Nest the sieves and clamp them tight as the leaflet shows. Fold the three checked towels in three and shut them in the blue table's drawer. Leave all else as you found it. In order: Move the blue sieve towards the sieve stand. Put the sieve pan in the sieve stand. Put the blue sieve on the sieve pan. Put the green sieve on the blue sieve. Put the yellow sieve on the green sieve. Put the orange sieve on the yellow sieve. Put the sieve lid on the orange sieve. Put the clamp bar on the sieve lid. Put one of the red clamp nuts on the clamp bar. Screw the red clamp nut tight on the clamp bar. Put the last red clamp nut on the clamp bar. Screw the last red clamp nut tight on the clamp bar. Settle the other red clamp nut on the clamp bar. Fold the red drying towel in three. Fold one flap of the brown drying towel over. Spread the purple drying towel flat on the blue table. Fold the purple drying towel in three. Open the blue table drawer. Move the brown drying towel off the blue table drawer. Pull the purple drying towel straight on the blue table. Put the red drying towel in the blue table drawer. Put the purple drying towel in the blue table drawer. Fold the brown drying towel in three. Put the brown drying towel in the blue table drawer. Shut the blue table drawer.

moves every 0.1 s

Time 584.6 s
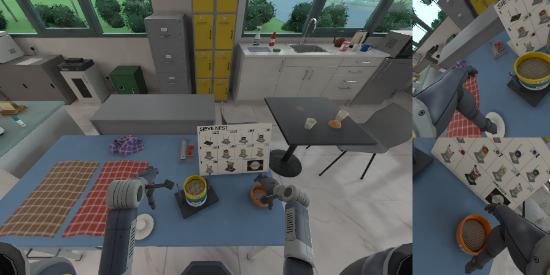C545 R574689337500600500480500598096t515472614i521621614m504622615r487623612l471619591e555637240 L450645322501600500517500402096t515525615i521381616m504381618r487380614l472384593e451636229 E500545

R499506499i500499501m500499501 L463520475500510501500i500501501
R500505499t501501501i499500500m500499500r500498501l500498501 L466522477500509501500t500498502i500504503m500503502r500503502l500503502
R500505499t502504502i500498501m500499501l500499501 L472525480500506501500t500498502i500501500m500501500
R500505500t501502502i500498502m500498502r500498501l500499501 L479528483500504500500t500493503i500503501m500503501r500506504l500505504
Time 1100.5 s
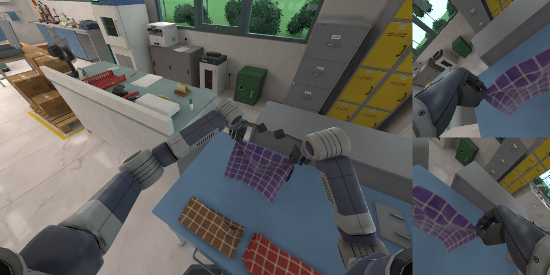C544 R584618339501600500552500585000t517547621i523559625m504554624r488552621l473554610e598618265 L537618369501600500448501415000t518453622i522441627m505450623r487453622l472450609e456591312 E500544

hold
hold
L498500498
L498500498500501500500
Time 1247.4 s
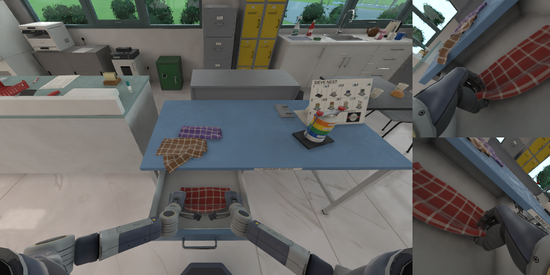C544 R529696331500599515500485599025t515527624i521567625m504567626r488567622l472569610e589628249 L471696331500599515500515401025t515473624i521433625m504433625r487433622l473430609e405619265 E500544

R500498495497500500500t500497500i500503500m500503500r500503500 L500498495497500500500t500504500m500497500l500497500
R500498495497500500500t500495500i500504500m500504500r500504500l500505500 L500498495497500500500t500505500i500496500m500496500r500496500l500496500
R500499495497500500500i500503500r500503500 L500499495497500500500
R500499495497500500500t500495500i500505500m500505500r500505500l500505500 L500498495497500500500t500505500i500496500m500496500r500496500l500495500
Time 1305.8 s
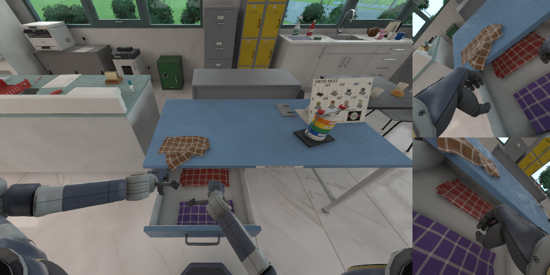C544 R509686339500599513500487599006t516539621i521558624m504562624r488561622l472563610e551637239 L455656334500600499500499400047t515484624i521422625m504422626r487422622l473420609e386576280 E500544

R486504512509501500500t499496503i500500502m500497501r500497500l500497500 L494491507502500500500
R484506512509500500500t500501501i500498500m500497500 L496494507
R484507512509500500500t501508498i500494498m500497499r500498500l500498500 L496497507
R485508511509500500500t502516494i500490496m500495498 L496498508
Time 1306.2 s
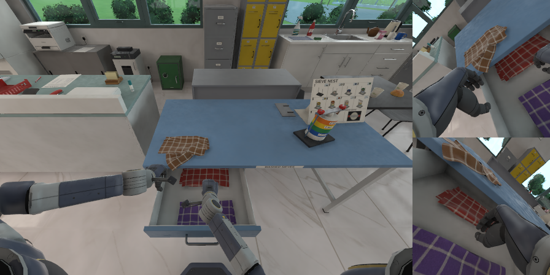C544 R501689346500596527500473596002t516539623i521555624m504557625r488558622l472560610e544637239 L452654338500600501500501400047t515484624i521422625m504422626r487422622l473420609e385574280 E500544

R487508509508500500500t500501500i500499500m499500500r500499500 L496498508
R492509506506500500500t500502499i500499500m500499500 L497498507501500500500
R495509504504500500500t499494502i500504501m500502501 L497498507
R499510503t500503499i500498499m500499500 L496497507
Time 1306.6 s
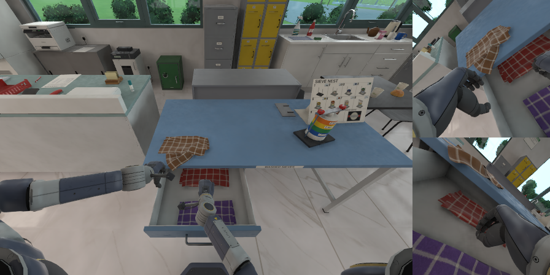C544 R497693349500594535500465594001t515540623i521555624m504557625r488557622l472559610e538636241 L450653341500600501500501400047t515484624i521422625m504422626r487422622l473420609e385573280 E500544

R500510501501500500500t500498501i500501500m500501500 L496497507501500501500e501492504
R501509501t501506498i500496499m500498499 L497498507e501494504
R501507503502500501500t501512496i499494498m500497499 L497498507
R501505505t502513495i499493498 L497497507
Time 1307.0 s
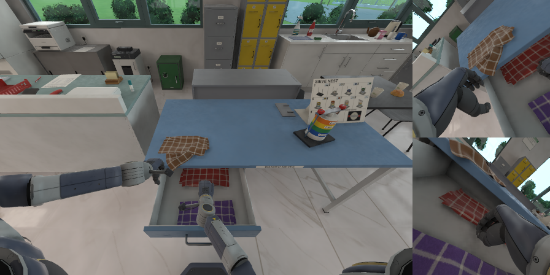C544 R497697350500593536500464593000t515544622i521554624m504554624r488557622l472559610e536635242 L448652345500600502500502400047t515484624i521422625m504422626r487422622l473420609e385571281 E500544

R500503506502500500500t501507498i500495499 L496497507501500500500
R501501508503500500500t500492503i500502501m500502502 L496498507
R501500509503500500500i500502501 L496498507
R501499509503500500500m500502501 L497497507
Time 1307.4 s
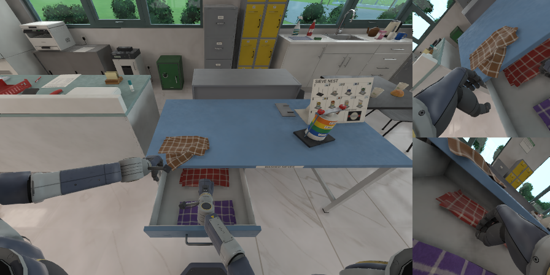C544 R497698354500592540500460592002t515539624i521556625m504556625r488557622l472559610e534634245 L446652348500600503500503400047t515484624i521422625m504422626r487422622l473420609e385569281 E500544

R501499510503500500500 L496497508501500500500
R501500510503500500500 L496498507
R501499509503500500500 L497498507
R501499508503500500500 L497497507501500500500
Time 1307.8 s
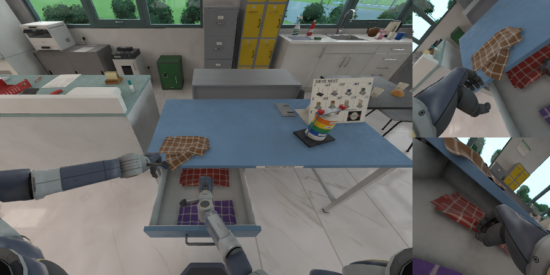C544 R497698359500590544500456590004t515537624i521556626m504556625r488557622l472559610e532634248 L444651352500600503500503400047t515484624i521422625m504422626r487422622l473420609e385568282 E500544

R501499508503500500500 L497497507e501496502
R501499507503500500500 L496498507e502494504
R501499507504500501500 L496498507
R501499508503500501500 L497497507501500500500
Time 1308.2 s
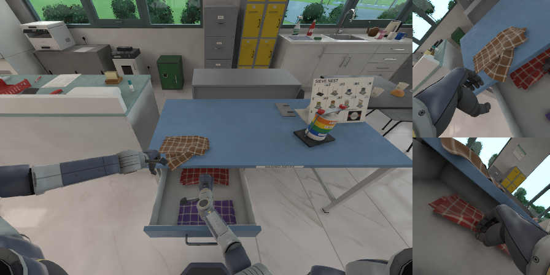C544 R497698363500588548500452588004t515537624i521556626m504556625r488557622l472559610e532633251 L442650355500600504500504400047t515484624i521422625m504422626r487422622l473420609e386566283 E500544

R501499508503500500500 L497497507
R501499506503500500500 L497498506
R501500505502500500500 L497498505
R500499503502500500500 L498498504
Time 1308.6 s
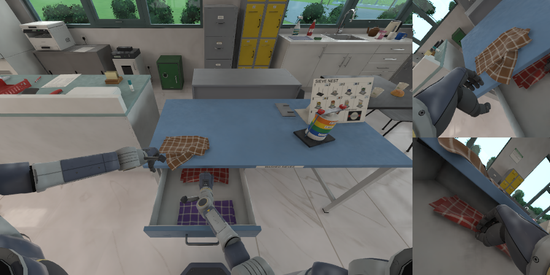C544 R497698366500586551500449586004t515537624i521556626m504556625r488557622l472559610e532633255 L440649358500600505500505400047t515484624i521422625m504422626r487422622l473420609e386565283 E500544

R500499502
R501499500 L501499500
R501499499
hold
hold
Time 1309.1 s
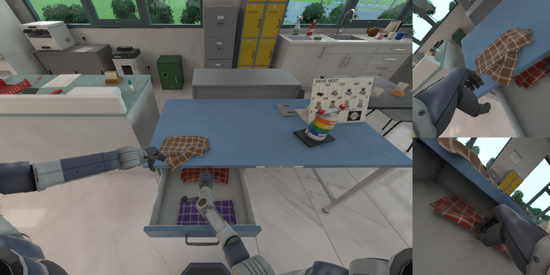C544 R497698366500586551500449586004t515537624i521556626m504556625r488557622l472559610e532633256 L440649359500600505500505400047t515484624i521422625m504422626r487422622l473420609e386565283 E500544

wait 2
R501499497
R501499495499500500500
R500498492497500500500
R500497489496500500500
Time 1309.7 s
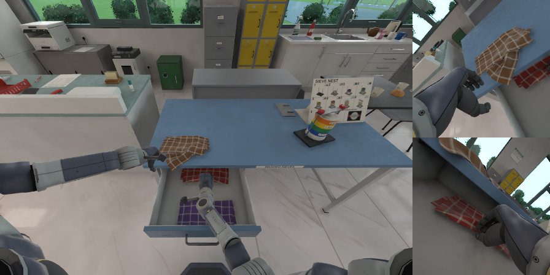C544 R497698365500586550500450586004t515537624i521556626m504556625r488557622l472559610e532633254 L440649359500600505500505400047t515484624i521422625m504422626r487422622l473420609e386565283 E500544

R501497486496500500500
R502497485495500500500i500501500e497499486
R501495485494500500500
R501492485493500500500t500499500i500501500m500501500r500501500l500501500
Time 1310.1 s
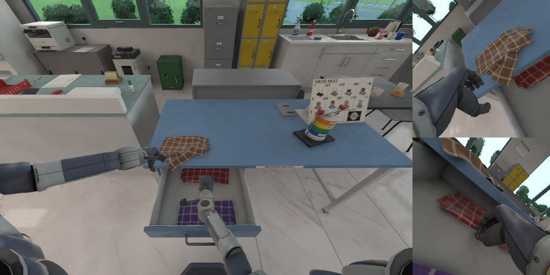C544 R497697358500590543500457590004t515537624i521557626m504556625r488557622l472559610e532634247 L440650359500600505500505400047t515484624i521422625m504422626r487422622l473420609e386566283 E500544

R503487486493500500500i500501500
R503481488492501500500t500497500i500502500m500503500r500502500l500503500
R503477489492501500500r500502500
R503475490492500500500t500496500i500503500m500503500r500503500l500503500
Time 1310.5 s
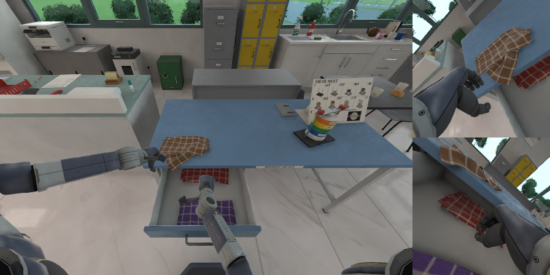C544 R498689353500595533501467595009t515535624i521558626m504559625r488559622l472562610e532634242 L440650359500600505500505400047t515484624i521422625m504422626r487422622l473420609e386566283 E500544

R504473493492499500500i500503500m500503500r500503500l500502500
R503471495493499500500t500497500i500504500m500503500r500503500l500503500
R503469497494499500500t500496500i500504500m500504500r500504500l500504500
R504468498494500500500i500503500e487496503
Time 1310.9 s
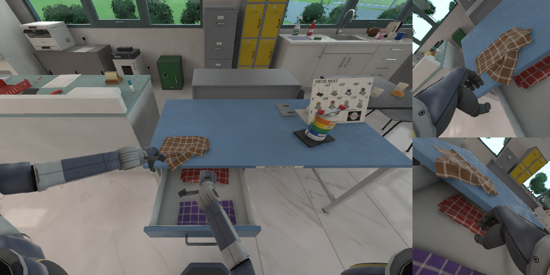C544 R499677350500597523500477597017t515531624i521563626m504563625r488563622l472565610e533634241 L440650359500600505500505400047t515484624i521422625m504422626r487422622l473420609e386566283 E500544

R504468500495500500500t500495500i500505500m500505500r500505500l500505500
R503468502495500500500i500503500m500503500
R503469504495500500500t500495500i500506500m500506500r500506500l500505500
R503471507495500500500i500503500m500503500r500503500
